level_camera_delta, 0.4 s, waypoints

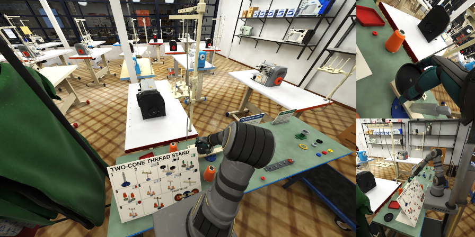R 147 628 459, 0 100 0, -56 0 83, 81, tips 12 -10 103, 18 85 105, 3 84 105. Base. Camera 763, 0 64 77, 100 0 0

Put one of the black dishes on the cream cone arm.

R500514500499500500487t501512503i499493502m501495500 B500500500
